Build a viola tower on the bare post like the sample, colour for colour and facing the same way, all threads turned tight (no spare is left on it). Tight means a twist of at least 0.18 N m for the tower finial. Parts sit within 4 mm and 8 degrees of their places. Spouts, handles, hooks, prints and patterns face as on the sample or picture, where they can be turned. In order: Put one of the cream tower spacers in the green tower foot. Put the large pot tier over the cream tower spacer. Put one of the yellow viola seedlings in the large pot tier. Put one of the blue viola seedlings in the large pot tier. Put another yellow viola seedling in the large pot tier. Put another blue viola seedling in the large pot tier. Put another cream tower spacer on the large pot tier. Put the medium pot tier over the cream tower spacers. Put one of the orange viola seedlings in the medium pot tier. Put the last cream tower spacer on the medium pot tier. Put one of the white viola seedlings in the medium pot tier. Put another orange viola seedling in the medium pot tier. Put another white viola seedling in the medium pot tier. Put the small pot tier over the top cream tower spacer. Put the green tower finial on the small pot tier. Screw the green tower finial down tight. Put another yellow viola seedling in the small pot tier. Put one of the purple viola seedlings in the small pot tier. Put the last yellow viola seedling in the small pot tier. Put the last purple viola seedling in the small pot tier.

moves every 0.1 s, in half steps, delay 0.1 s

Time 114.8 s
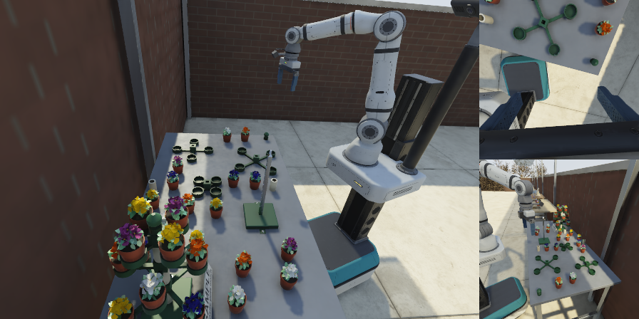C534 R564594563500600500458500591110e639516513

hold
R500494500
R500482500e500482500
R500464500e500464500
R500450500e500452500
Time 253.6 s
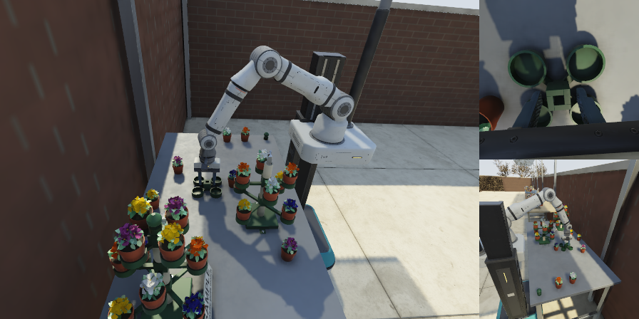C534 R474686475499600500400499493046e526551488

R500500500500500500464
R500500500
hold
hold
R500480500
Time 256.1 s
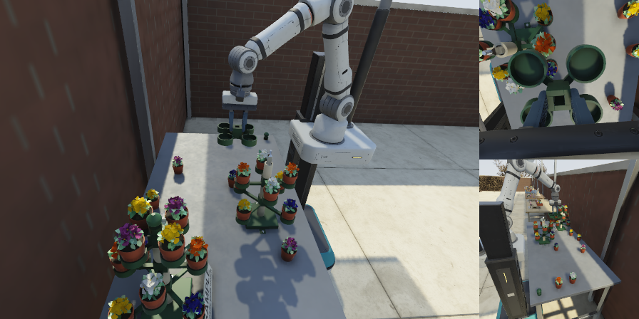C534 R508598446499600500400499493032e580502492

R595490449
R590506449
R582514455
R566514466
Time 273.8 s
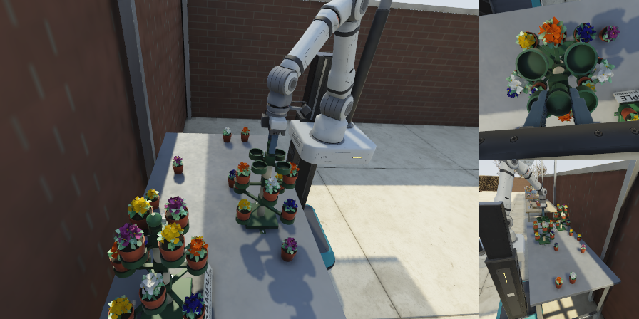C534 R533610433499600500504500400031e588500488

R500500500500546500500
R500500500500586500500
R500500500500610500500
R500500500500616500500
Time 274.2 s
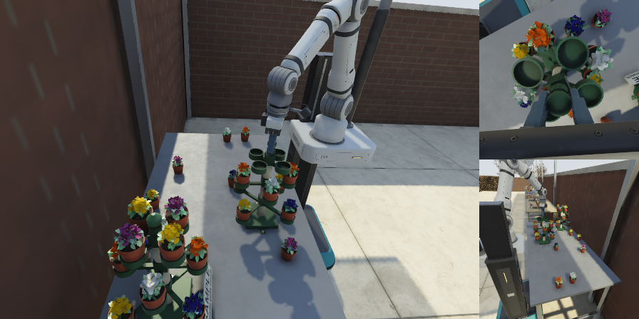C534 R533610433500600500456500410031e588500488

R499500499500616500500
R499500499500614500500
R499500499500614500500
R499500499500614500500
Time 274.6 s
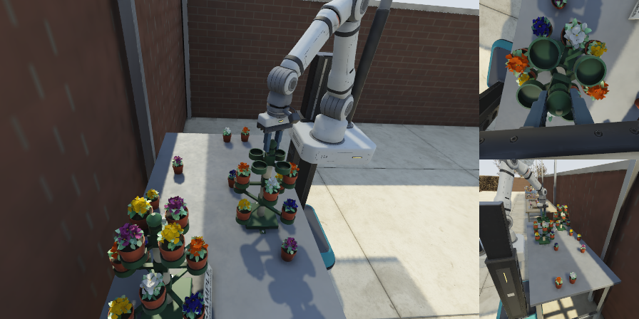C534 R533610434500600500409500459031e588500488

R499500499499616501500
R499500499499616501500
R499500499500614500500
R499500499500614500500
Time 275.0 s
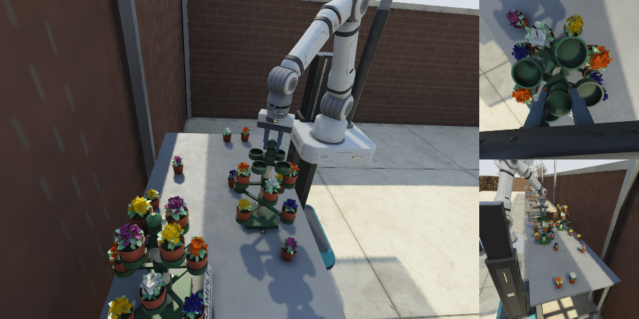C534 R533610433500600500411500545031e588500488

R497500497500614500500
R497500497500616500500
R496500499500616500500
R496500499500616500500
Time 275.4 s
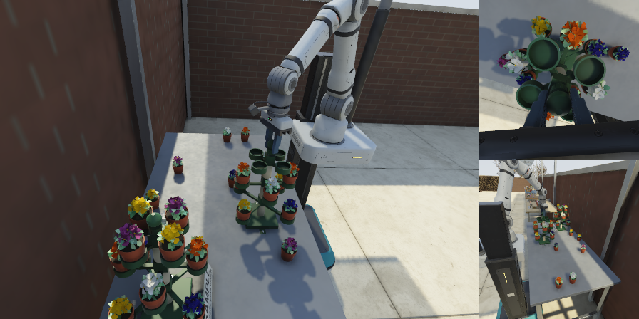C534 R533610433500600500460500592031e588501488

R496500499500614500500
R497500500500614500500
R497500500501614501500
R497500500501616501500
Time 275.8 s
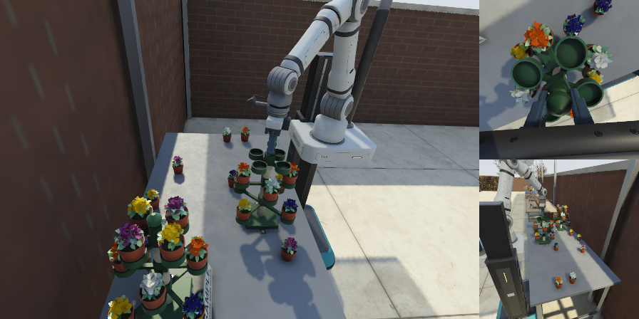C534 R533610433500600500537500593030e588500488

R497500500500616500500
R497500500500614500500
R497500500500614500500
R497500500500614500500
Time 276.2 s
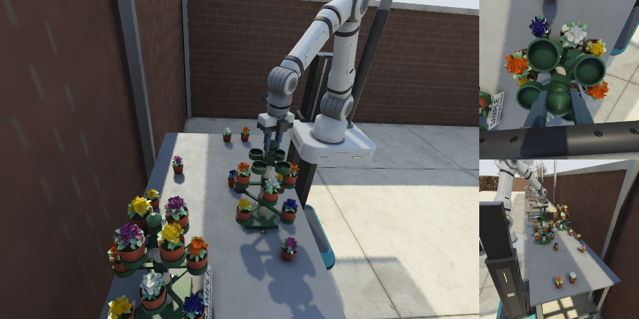C534 R533610433500600500596500530031e588500488

R499500501500612500500
R499500501500602500500
R499500501500568500500
R499500501500532500510
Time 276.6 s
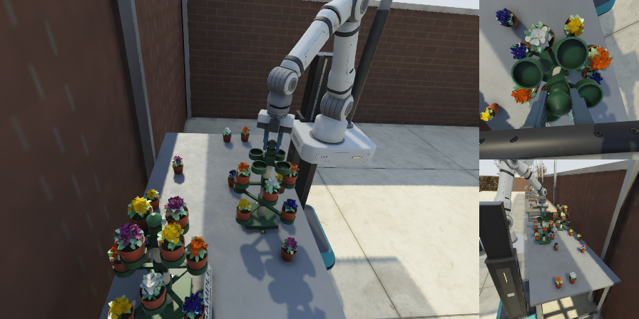C534 R533610433500600500595500467030e588500488

R499500501500510500509
R499500501500504500500
hold
hold
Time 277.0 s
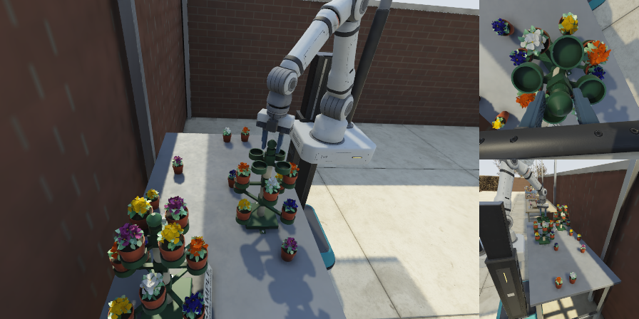C534 R533610433500600500591500460039e588500488

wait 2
R500500500500454500500
R500500500500410500500
R500498500500384500500
R500498500500384500500
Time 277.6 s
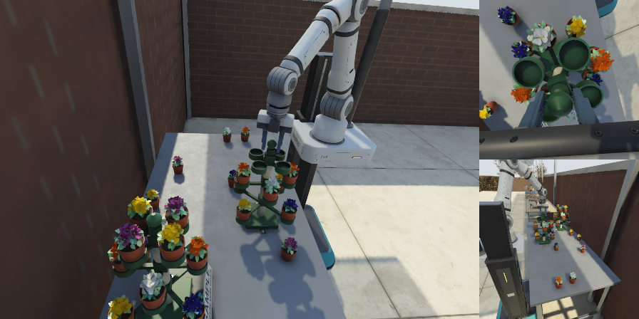C534 R533610433500600500599500487040e588500488

R500500500500382500500
R500500500500382500500
R500500500500382500500
R500500500500382500500
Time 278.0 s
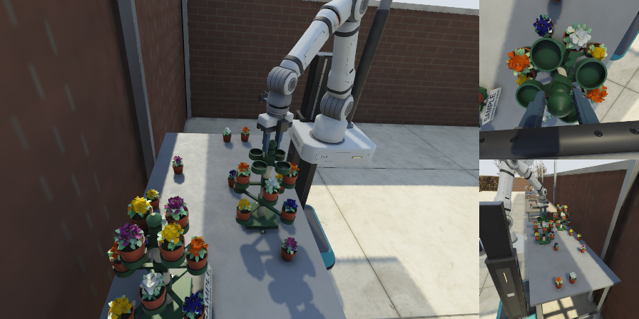C534 R533610433500600500571500571040e588500488

R500500500500382500500
R500500500500382500500
R500500500500384500500
R500500500500384500500
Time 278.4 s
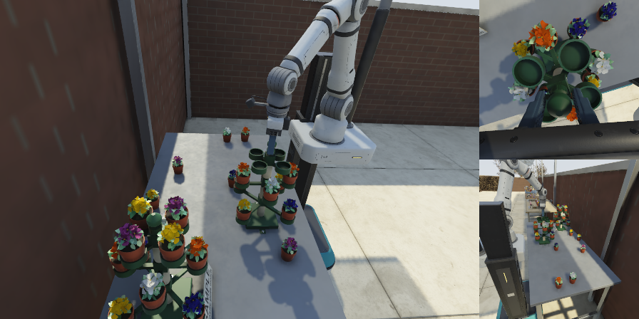C534 R533610433500600500507500600040e588501488

R500500500500382500500
R500498500500382500500
R500498500500382500500
R500500500500382500500
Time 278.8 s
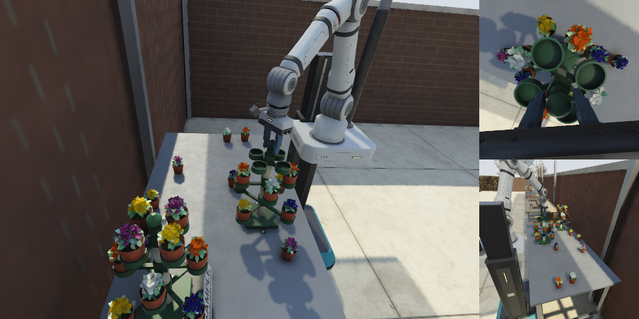C534 R533610433500600500433500574040e588501488

R500500500500382500500
R500500500500384500500
R500500500500384500500
R500500500500382500500
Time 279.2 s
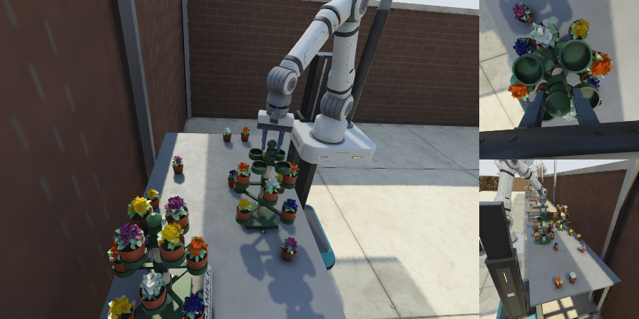C534 R533610433500600500400500503040e588501488

R500500500499382501500
R501500501499382501500
R501500501500382500500
R500500500500382500500
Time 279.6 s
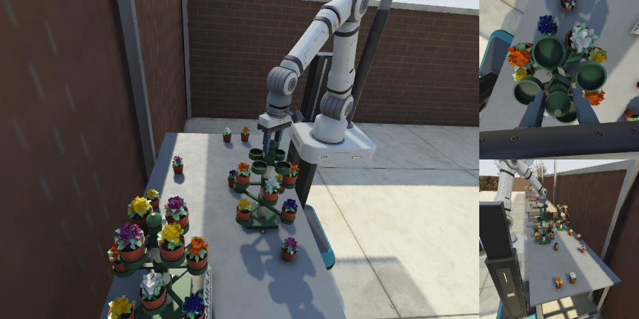C534 R533610433500600500437499422040e588500488

R499500499500382500500
R500500500500390500485
R500498500500426500500
R500500500500466500500
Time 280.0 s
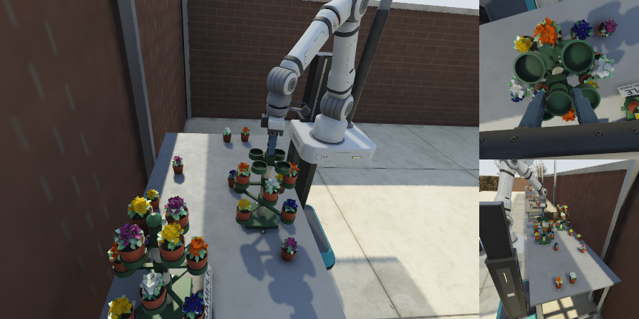C534 R533610433500600500502500400040e588501488

R500500500500494500500
R500500500500510500500
R500500500500548500500
R500500500500586500500
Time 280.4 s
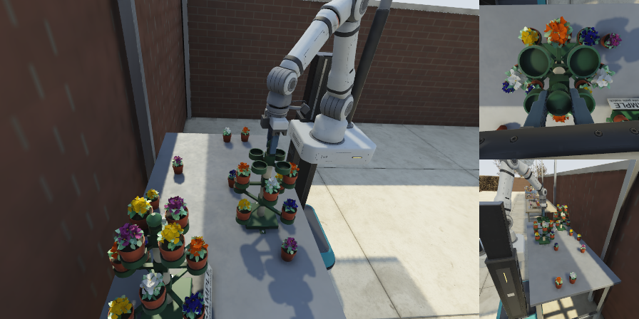C534 R533610433500600500514500401031e588501488

R500500500500610500500
R500500500500614500500
R500500500500614500500
R499500499500614500500
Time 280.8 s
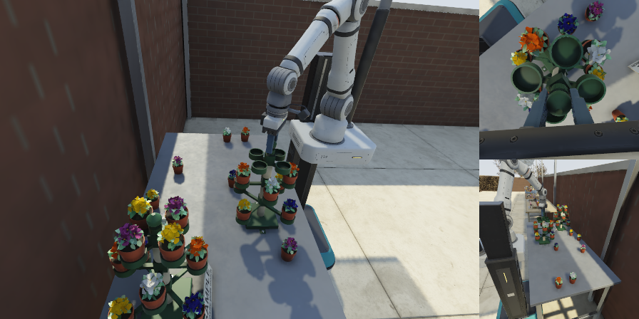C534 R533610433500600500442500419031e588500488

R499500499500616500500
R499500499500616500500
R499500499500616500500
R499500499500614500500
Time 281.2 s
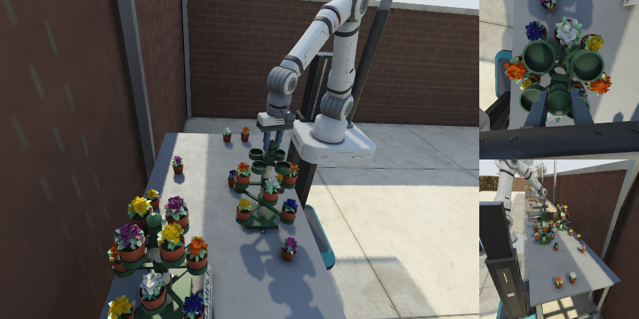C534 R533610434500600500403500475031e588500488

R499500499500614500500
R497500497500614500500
R497500497500616500500
R497500497500616500500
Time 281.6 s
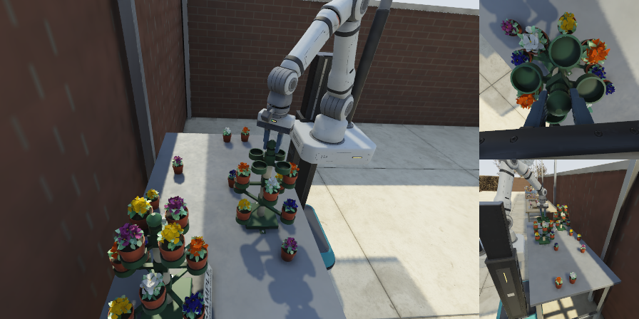C534 R533610434500600500414500551031e588500489

R497500497500614500500
R496500499500614500500
R496500499500614500500
R496500499500616500500
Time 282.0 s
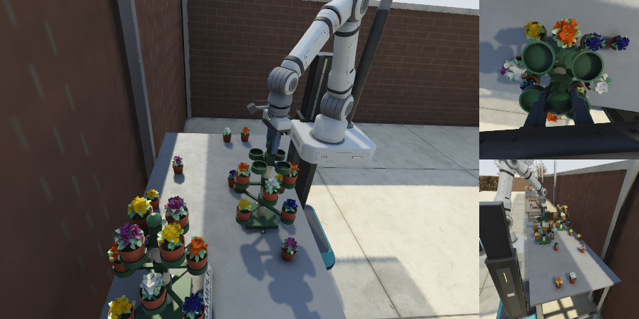C534 R533610433500600500476500597031e588500488

R496500499500616500500
R497500500500616500500
R497500500500614500500
R496500502500614500500
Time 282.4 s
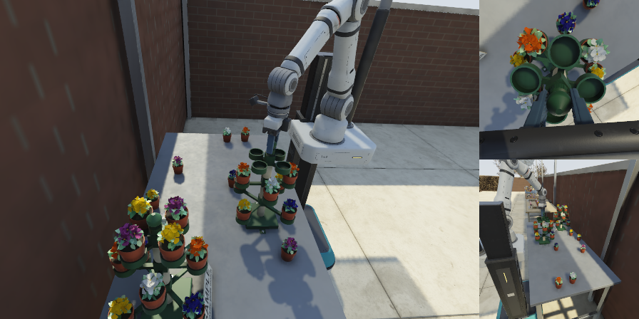C534 R533610433500600500553500585031e588501488

R496500502500614500500
R496500502500614500500
R497500503500612500500
R499500501500602500500
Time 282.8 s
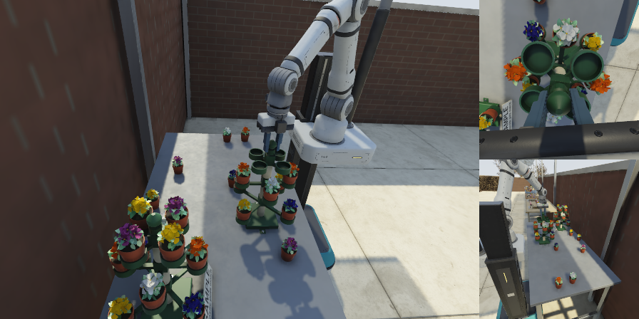C534 R533610433500600500599500513031e588501488

R499500501500568500500
R499500501500532500510
R499500501500510500509
R499500501500504500500
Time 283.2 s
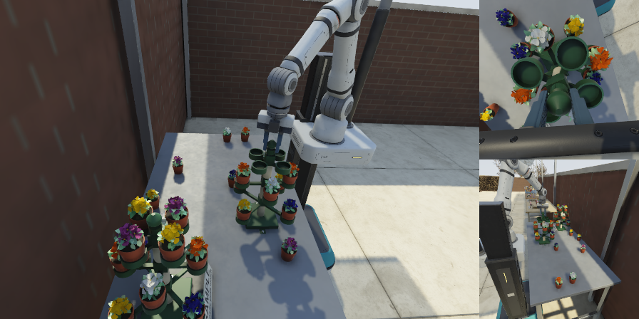C534 R533610433500600500596500473031e588501488

hold
hold
hold
hold
R500500500500454500500
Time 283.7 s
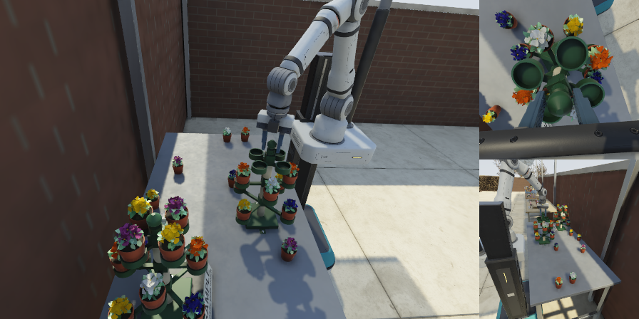C534 R533610433500600500596500471040e588501488

R500500500500410500500
R500500500500384500500
R500500500500384500500
R500500500500382500500
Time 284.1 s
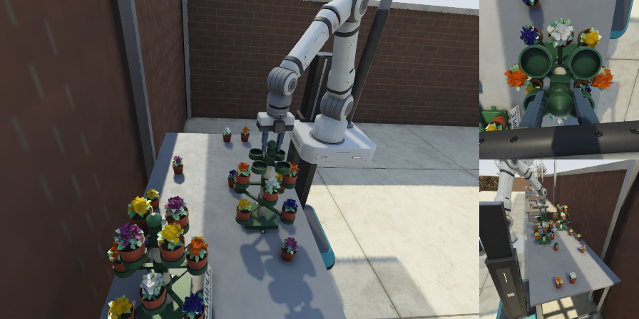C534 R533610433500600500596500530040e588501488

R500500500500382500500
R500500500500382500500
R500498500500382500500
R500498500500382500500
